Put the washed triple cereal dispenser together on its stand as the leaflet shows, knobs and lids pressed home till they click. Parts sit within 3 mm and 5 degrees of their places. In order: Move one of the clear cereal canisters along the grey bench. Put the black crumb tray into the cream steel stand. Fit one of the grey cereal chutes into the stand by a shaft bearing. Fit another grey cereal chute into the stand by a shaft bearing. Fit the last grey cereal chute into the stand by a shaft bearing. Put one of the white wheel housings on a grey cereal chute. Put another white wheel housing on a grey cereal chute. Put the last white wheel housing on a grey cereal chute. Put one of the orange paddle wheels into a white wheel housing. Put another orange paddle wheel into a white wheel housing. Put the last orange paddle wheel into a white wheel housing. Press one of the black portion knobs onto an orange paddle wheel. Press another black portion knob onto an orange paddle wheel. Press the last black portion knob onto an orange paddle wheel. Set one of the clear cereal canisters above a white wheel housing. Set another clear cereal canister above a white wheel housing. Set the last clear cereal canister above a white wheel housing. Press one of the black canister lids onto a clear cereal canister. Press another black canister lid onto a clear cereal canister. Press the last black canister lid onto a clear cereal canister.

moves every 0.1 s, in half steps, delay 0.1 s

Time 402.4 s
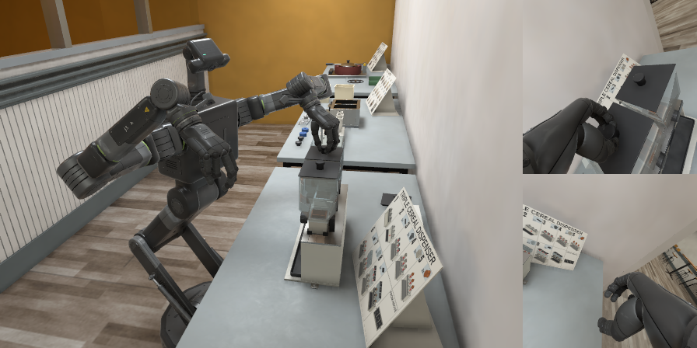C523 R473589457502600497581496441036t515521624i524573625m506573625r490540566l479539560e389587473 L548607556505600497431506572015t515468623i524438625m506438625r490457556l478458551e554577649

L500494503t500501500i500499500m500499500
L500494503t500501500i500498500m500498500
L500492503t500501500i500498500m500497500
Lt500502500i500497500m500497500
Lt500509500i500492500m500492500r500501504l500501503
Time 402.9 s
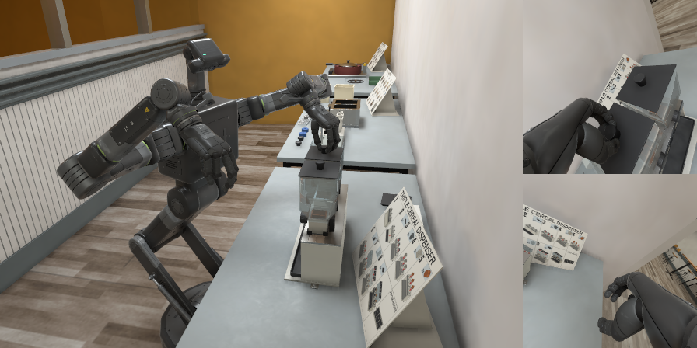C523 R473589457502600497581496441036t515521624i524573625m506573625r490540566l479539560e389587473 L548606556505600497431506572021t515471624i524435625m506435625r490457556l478458551e554577649

Lt500510500i499491500m500492500
Lt500507500i500495500m500495500r500502507l501502506
L500498503t500502500i500499500
Lr500499503l500500503
Lt500499501r500500502l500500502
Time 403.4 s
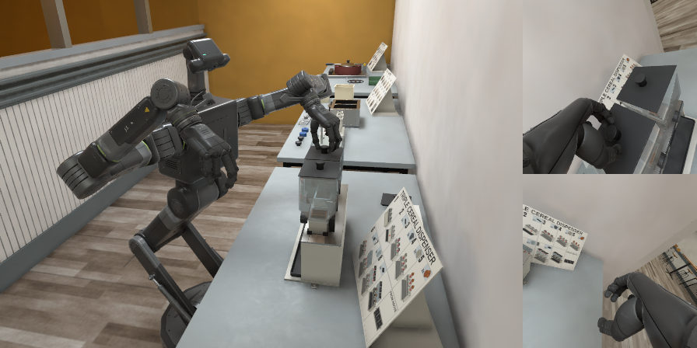C523 R473589457502600497581496441036t515521624i524573625m506573625r490540566l479539560e389587473 L548606556505600497431506572037t515480624i524427625m506428625r490459563l479461557e554577649

Lr500500502
Lr500501502
Ll501500501
L499490504t500501500m501499500r500501501
L499474504
L507454515500496500500
L520440534500490500500
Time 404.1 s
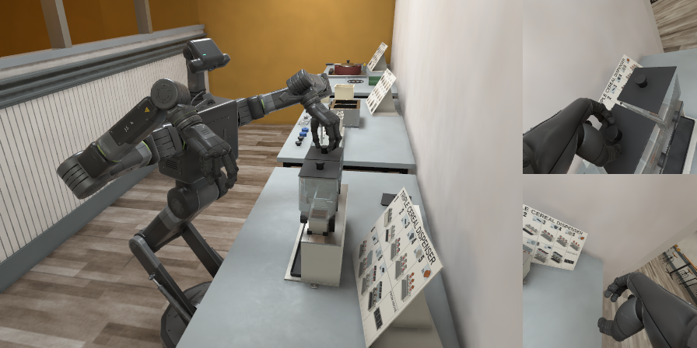C523 R473589457502600497581496441036t515521624i524573625m506573625r490540566l479539560e389587473 L548604556505600497431506572037t515479625i524427625m507427625r490460566l479461559e554576649

L538448560499482502500
L553470584499474502500
L562490598500470503500e488508581
L564498602502468501500
L564504599502470501500
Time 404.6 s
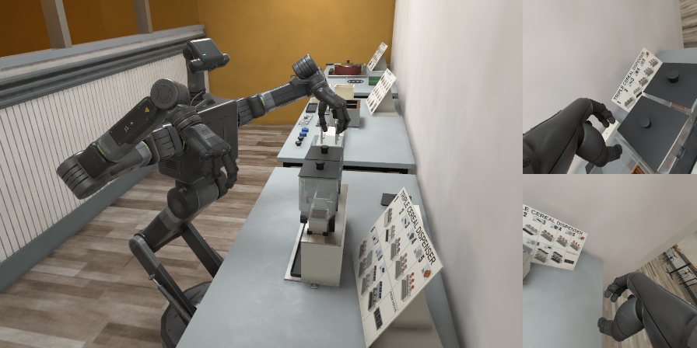C523 R473589457502600497581496441036t515521624i524573625m506573625r490540566l479539560e389587473 L558595572504600497419505559038t515480625i524427625m507427625r490460566l479461559e552574661

L566512596502470501500
L568524590500472503500
L572534585502472501500
L572546578502474501500e480528555
L573558569502476501500
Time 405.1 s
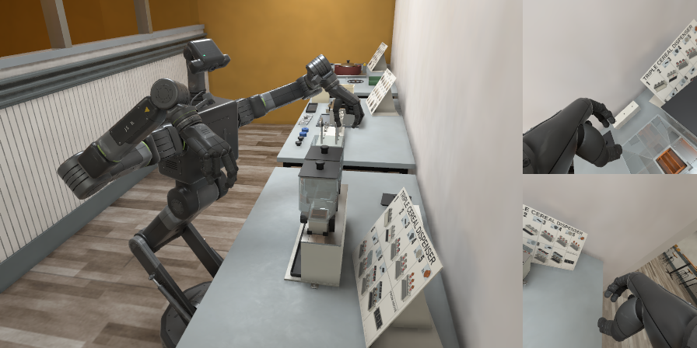C523 R473589457502600497581496441036t515521624i524573625m506573625r490540566l479539560e389588473 L576601597503600499406503534038t515480625i524427625m507427625r490460566l479461559e546583682

L572568561500478500500
L569578551500482500500
L567582544500484500500
L568584540500484500500
L568586540500484500500
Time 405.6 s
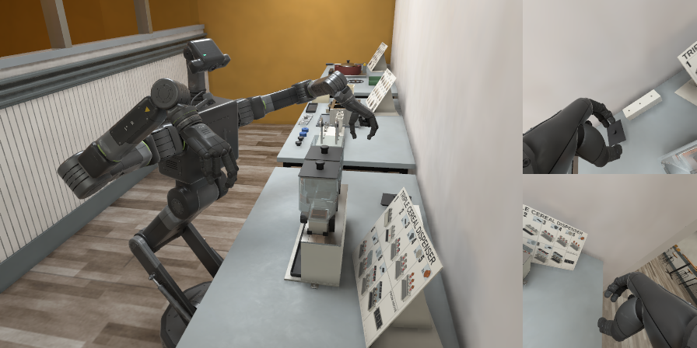C523 R473589457502600497581496441036t515521624i524573625m506573625r490540566l479539560e389588473 L593617610502600499402502519038t515480625i524428625m507427625r490460566l479461559e543589688

L566586539500484500500
L566586539500486500500
L564586537500486500500e504514495
L566586539500486500500
L567586537498484499500
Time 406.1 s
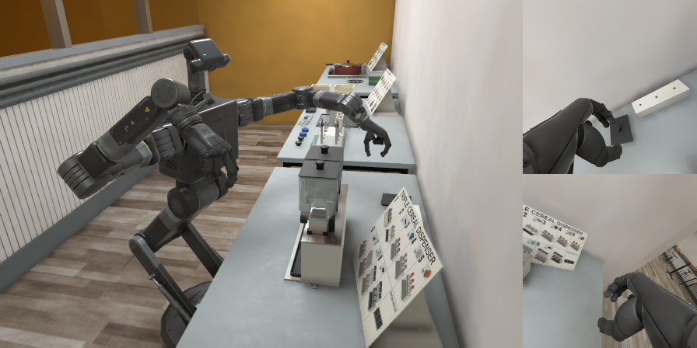C523 R473589457502600496581496441036t515521624i524573625m506573625r490540566l479539560e389587473 L610640620501600500400501506038t515480625i524428625m507427625r490460566l479461559e543595689

L567586537498484499500
L566584536501484498500
L567586537501486498500
L566584536500486500500
L560586534500486500500e520528455
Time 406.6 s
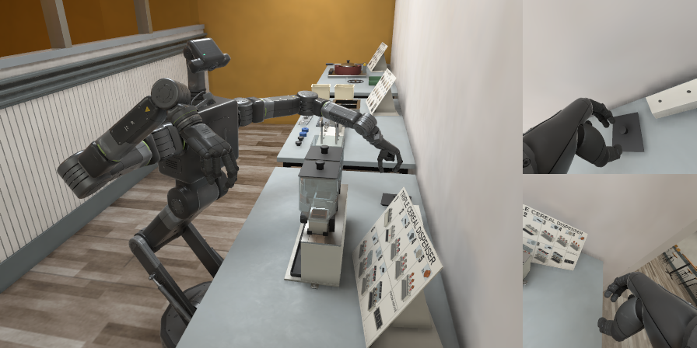C523 R473589457502600496581496441036t515521624i524573625m506573625r490540566l479539560e389587473 L627662630500600500400500492038t515480625i524428625m507427625r490460566l479461559e546601684

L548590526498488499500e520530453
L533580517500492497500
L515560506
L504534501
L498514499
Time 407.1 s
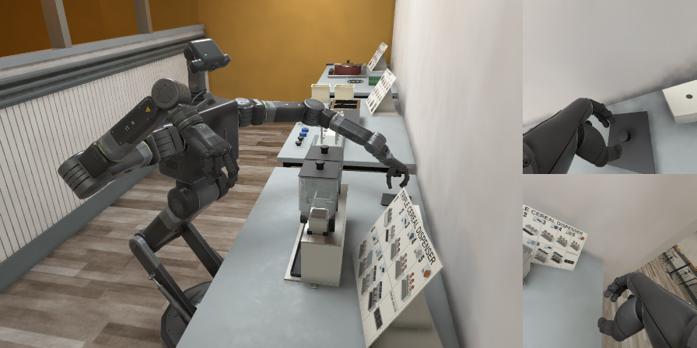C523 R473589457502600497581496441036t515521624i524573625m506573625r490540566l479539560e389588473 L638683636500600500401500484038t515480625i524428625m507427625r490460566l479461559e550609674

hold
L498498499
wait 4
L498496499
L498496496
hold
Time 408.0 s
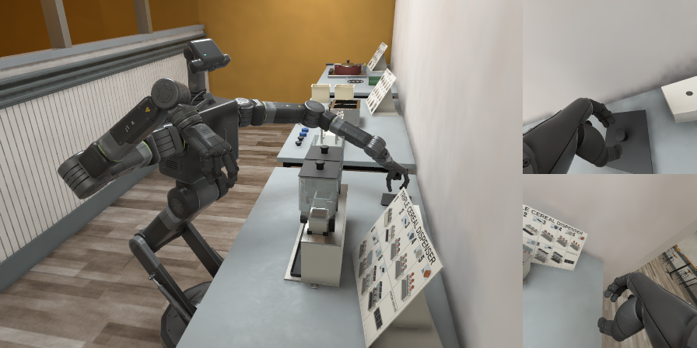C523 R473589457502600497581496441036t515521624i524573625m506573625r490540566l479539560e389588473 L638685636500600500401500484038t515480625i524428625m507427625r490460566l479461559e550610673

hold
hold
L502506501
L505516504499500502500
L505530504
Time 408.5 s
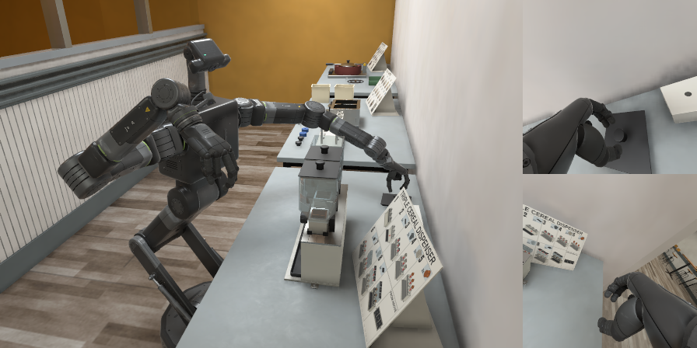C523 R473589457502600497581496441036t515521624i524573625m506573625r490540566l479539560e389588473 L638686636500600500401500484038t515480625i524428625m507427625r490460566l479461559e551610672

L503538502
L500536500
L497524500
L497512500
hold
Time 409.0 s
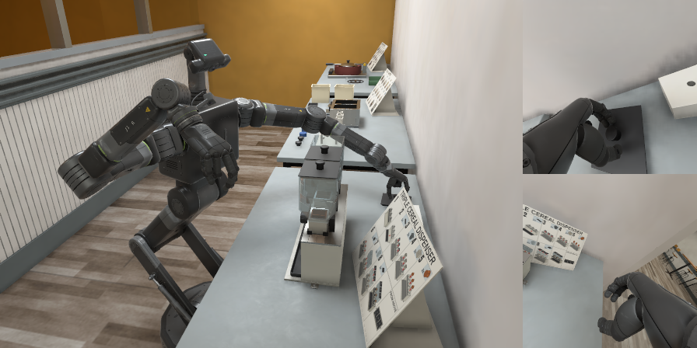C523 R473589457502600497581496441036t515521624i524573625m506573625r490540566l479539560e389588473 L639695636500600500401500484038t515480625i524428625m507427625r490460566l479461559e551615668

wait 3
Lt500494500i500505500m500505500
hold
Lt500494500i500505500m500505500
Lt500495500i500505500m500505500
Lt500495500i500505500m500505500
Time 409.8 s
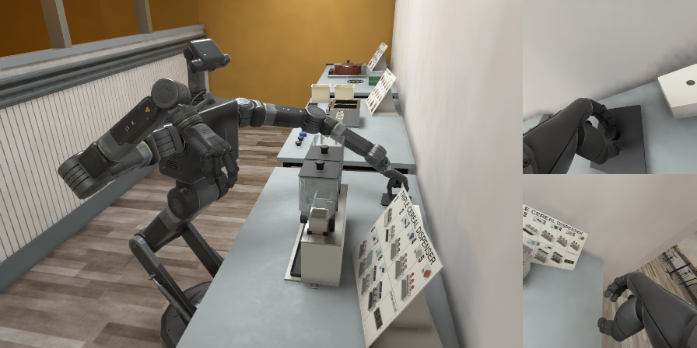C523 R473589457502600497581496441036t515521624i524573625m506573625r490540566l479539560e389588473 L639695636500600500401500484026t515474625i524433625m507432625r490460566l479461559e551615668

Lt500495500i500505500m500505500
Lt500499500m500505500
Lt500495498m499502499
Lt501489497i499504499m499503498r500500497l500500498
Lt502483495i499506498m499505497
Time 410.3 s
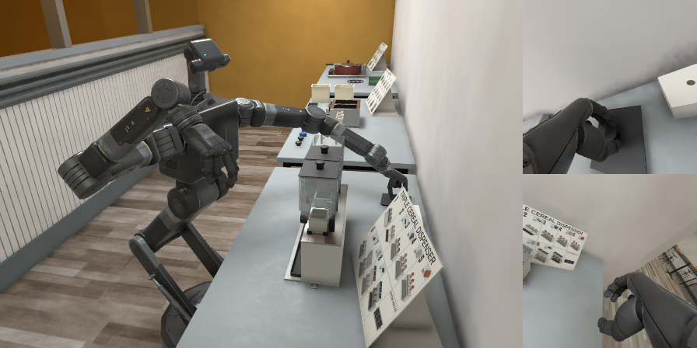C523 R473589457502600497581496441036t515521624i524573625m506573625r490540566l479539560e389588473 L639695636500600500401500484020t515472625i524437626m507437626r490460566l479461559e551615668

Lt501486496r500500497l501500497
Lt501487496i498508497m500507497r500500497
Lm500507498l501499498
Lr500500497l500500498
Ll500500498
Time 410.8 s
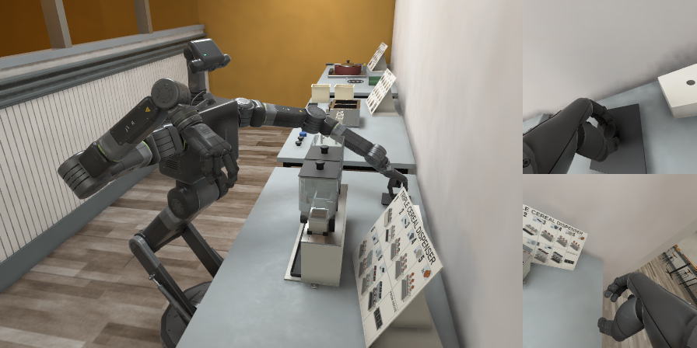C523 R473589457502600497581496441036t515521624i524573625m506573625r490540566l479539560e389588473 L639695636500600500401500484015t515468624i524438625m506437625r490460562l479460556e551615668

L499494502r500499497l500500498
L499480502
L498460499500502500500t500488497r500499498l500499498
L498430489500506500500
L498406479500512500500e498456523
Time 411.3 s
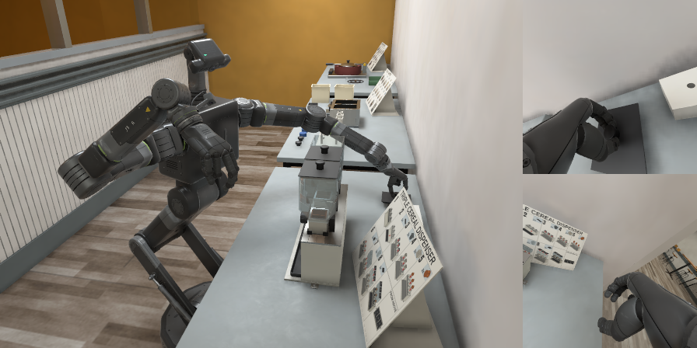C523 R473589457502600497581496441036t515521624i524573625m506573625r490540566l479539560e389588473 L639691636500600500401500484015t515468624i523438625m506437625r490459558l479460553e551613670

L497396460500524500500i499507498r500499499l500499499e500454517
L493402445500534500500e500460510
L487408436500540500500
L486408435500540500500r500499499
L475410439500540500500
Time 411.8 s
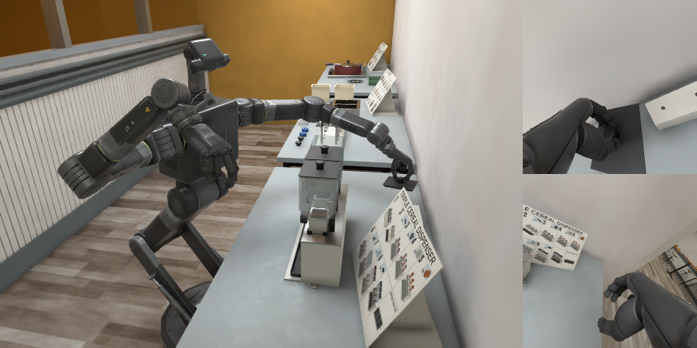C523 R473589457502600497581496441036t515521624i524573625m506573625r490540566l479539560e389588473 L638668625500600500400500507015t515468624i524438625m506437625r490458557l478458551e551604673

L464410441500540500500
L453410446500540500500
L446410445499540502500
L439410448499540502500e492470514
L434412451500540500500e493468512
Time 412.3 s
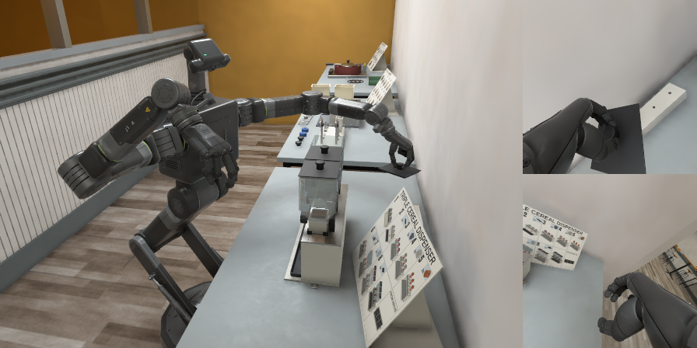C523 R473589457502600497581496441036t515521624i524573625m506573625r490540566l479539560e389587473 L627644608500600500410500544015t514468624i524438625m506437625r490458556l478458551e550596676

L432414455500538500500
L429416455499538502500
L429416455499538502500
L427416454499538502500
L428416452500538500500
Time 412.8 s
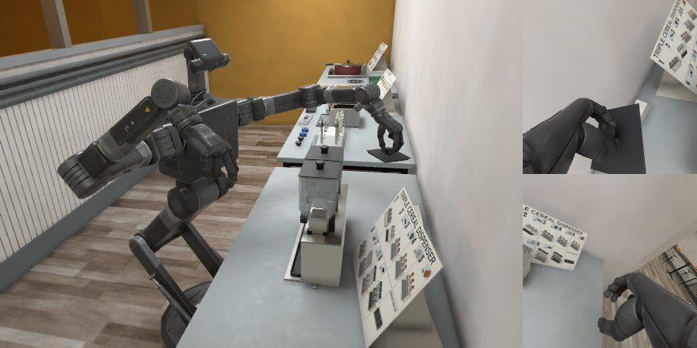C523 R473589457502600497581496441036t515521624i524573625m506573625r490540566l479539560e389587473 L612625598500600500428500569015t514468624i524438625m506437625r490458556l478458551e549591677

L428416452500538500500
Re500502500 L428416457500538500500e504466478
L424418459499536502500
L419424465499534502500
L413430470500532500500
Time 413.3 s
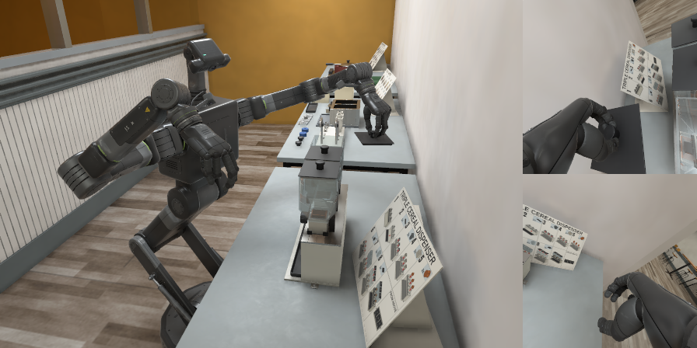C523 R473589457502600497581496441036t515521624i524573625m506573625r490540566l479539560e389588473 L593604586501600500454500589015t514468624i524438625m506437625r490458556l478458551e550583673

L402444485502524501500
L396464500502516501500
L398496514499508502500
L412524522e483510547
L448538516
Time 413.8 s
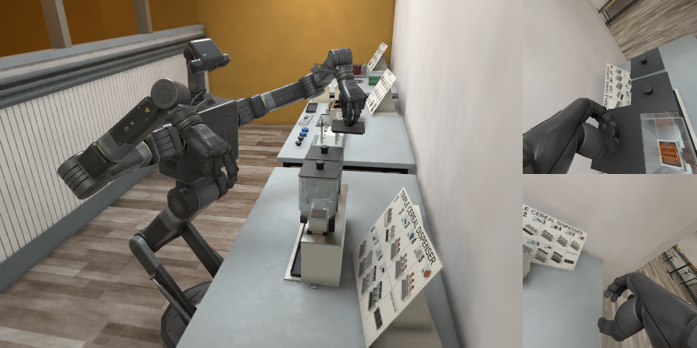C523 R473589457502600497581496441036t515521624i524573625m506573625r490540566l479539560e389588473 L566594583501600500472500596015t514468624i524438625m506437625r490458556l478458551e548581676

L478538509
L496524502
hold
hold
hold
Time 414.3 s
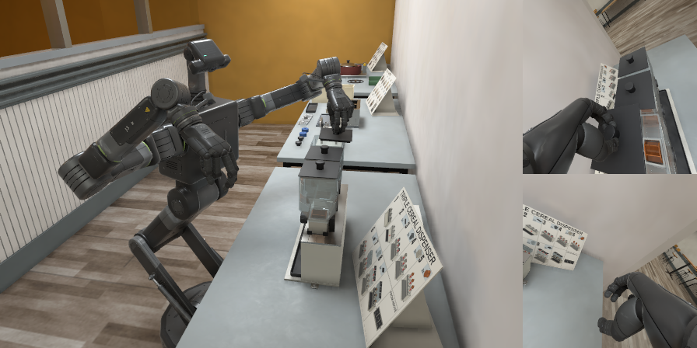C523 R473589457502600497581496441036t515521624i524573625m506573625r490540566l479539560e389588473 L562600584500600500472500596015t514468624i524438625m506437625r490458556l478458551e547583679

hold
hold
hold
L502500501
hold
L500500503
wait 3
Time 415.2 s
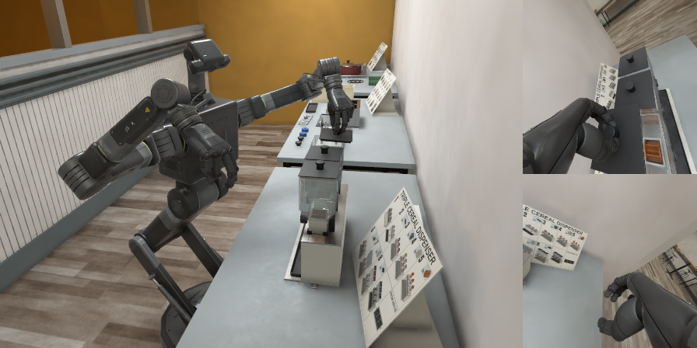C523 R473589457502600497581496441036t515521624i524573625m506573625r490540566l479539560e389588473 L562600584500600500472500596015t514468624i524438625m506437625r490458556l478458551e547583679

L494500505498502499500
L487500511496502499500
L477504518493504500500
L470506520492504501500
L469510522492504501500
L474512518493504500500
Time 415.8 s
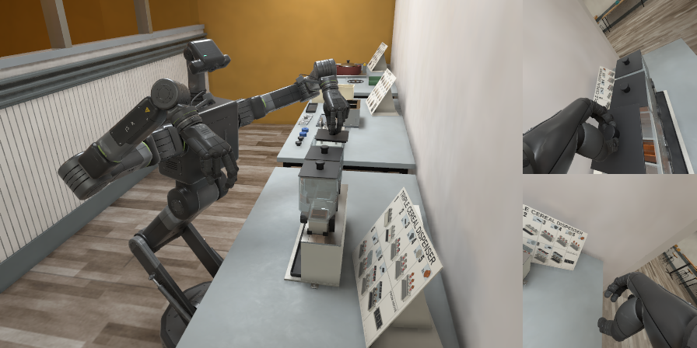C523 R473589457502600497581496441036t515521624i524573625m506573625r490540566l479539560e389588473 L557602587500600495475505597015t514468624i524438625m506437625r490458556l478458551e544586686

L484512511
L495510504
L502508504
L508504506
L508500506
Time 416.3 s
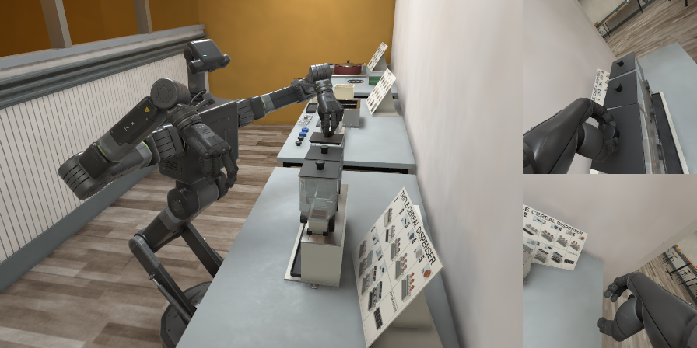C523 R473589457502600497581496441036t515521624i524573625m506573625r490540566l479539560e389588473 L554605589501600493476507597015t514468624i524438625m506437625r490458556l478458551e543587688

L506498505
L500502503502500494500
L497506500504500491500
L494508498506500489500
L492508497505500494500
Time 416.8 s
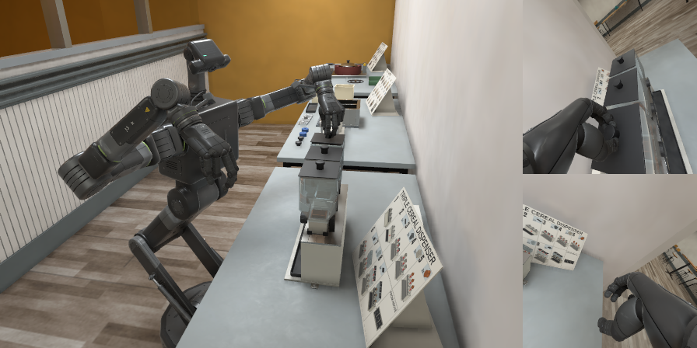C523 R473589457502600497581496441036t515521624i524573625m506573625r490540566l479539560e389588473 L555606590504600494476507597015t514468624i524438625m506437625r490458556l478458551e543588689

L494506498
L497502500501500498500
Lt500489497m500507497r499499500
hold
hold
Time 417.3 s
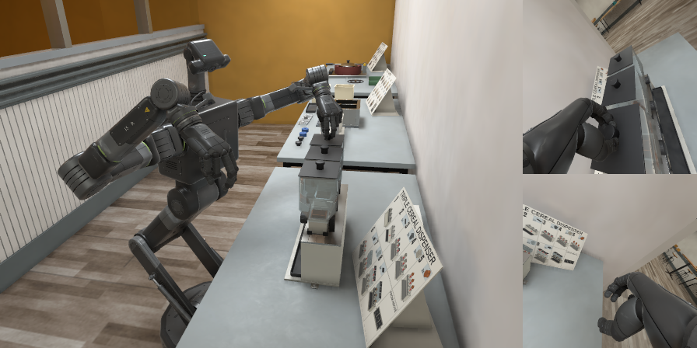C523 R473589457502600497581496441036t515521624i524573625m506573625r490540566l479539560e389588473 L555607589507600496477505597015t514468624i524438625m506437625r490457556l478458551e543587688

L502506501
L502512501
L500520503
L498530503
L498534503
L500536503t503488496m500506498
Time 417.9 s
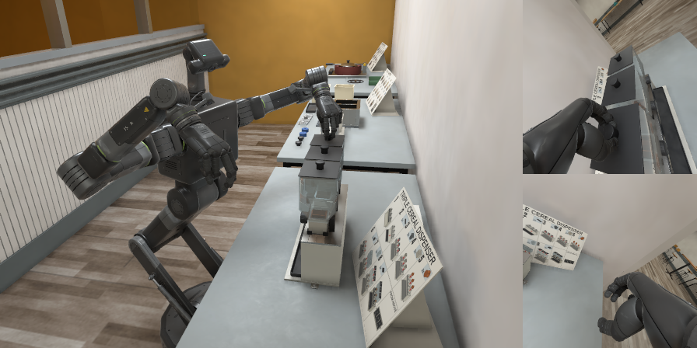C523 R472588457503600497581496441036t515521624i524573625m506573625r490540566l479539560e389588473 L555607589508600495476507597014t513466624i523438625m506437625r490457556l478458551e543588688

L502538501
L502536501
L502532501
L502526501
L502516501e495498506
L500506503
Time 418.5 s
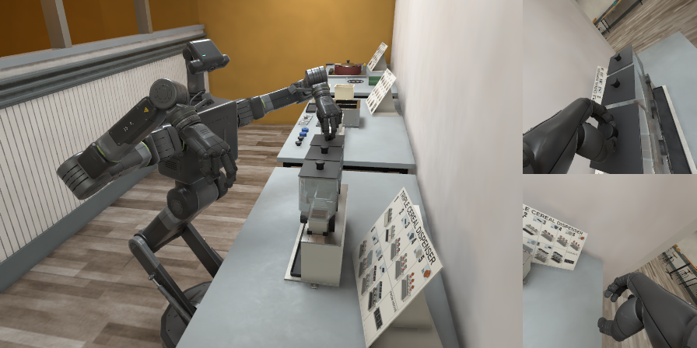C523 R472589457502600497581496441036t515521624i524573625m506573625r490540566l479539560e389588473 L555608589508600496476506597014t513466623i524438625m505436625r490457556l478458551e543588688

L500500503
L500496503
hold
hold
hold
hold
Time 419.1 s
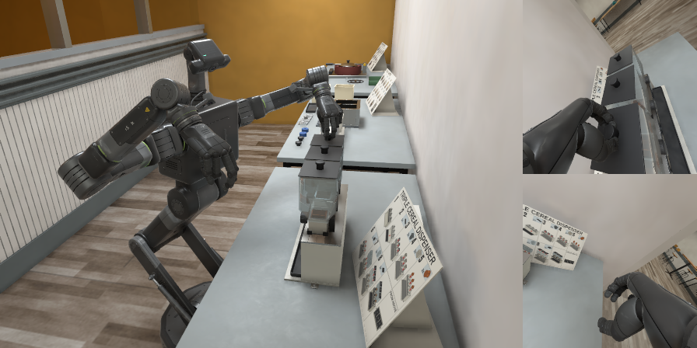C523 R473589457502600497581496441036t515521624i524573625m506573625r490540566l479539560e389588473 L555607589507600496477505597014t514467623i524438625m506437625r490457556l478458551e543587688

hold
L499496502t500494498i500503499m500503499
L499494502t499500500i500501500m500501500
L500492500t500501500i500499500m500499500
L500492500t500501500i500498500m500498500
L500492500t500501500i500497500m500497500
L499492502t500502500i500497500m500497500
Lt501508500i499492500m500493499r500502503l501502502
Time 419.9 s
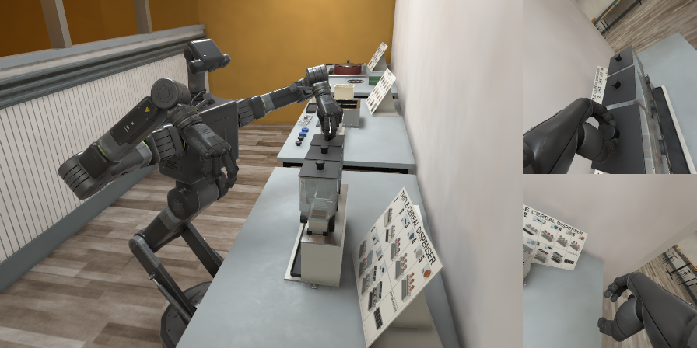C523 R473589457502600497581496441036t515521624i524573625m506573625r490540566l479539560e389588473 L555606589507600496477505597020t514470624i524435625m506434626r490457556l478458551e543587688

Lt501510500i499492500m501493499r500503504l501503503
Lt501507500m501494499r501503504l500502505
Li500499500m501499500r500501505
Lt500500501r500500504l500500502
Lm500502501r500499503l501500502
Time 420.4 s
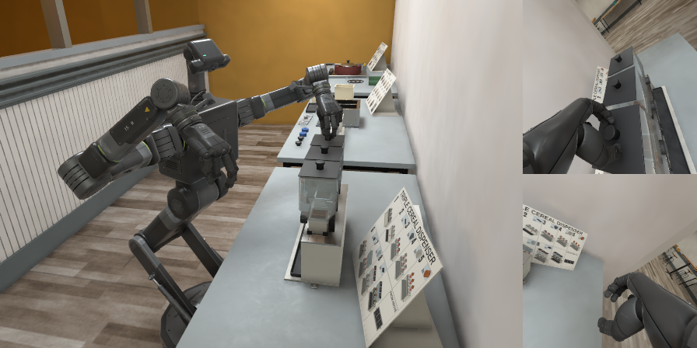C523 R473589457502600497581496441036t515521624i524573625m506573625r490540566l479539560e389588473 L555606589507600496477505597038t515479624i523426625m507425625r490460561l478461556e543586688

Lr500500502
Lr500500502l501500502
Lr500500502
L500492500l500500502
L500480500
L499460502
